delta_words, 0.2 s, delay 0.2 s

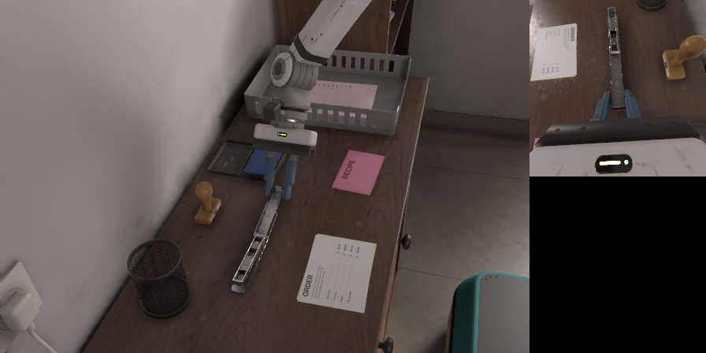R -23 669 759, -19 79 -58, -95 0 32, 25. Camera 698, -4 64 77, 100 7 0

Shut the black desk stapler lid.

R left 3 up 29 near 10 tipaway 16 tipright 5 close 1
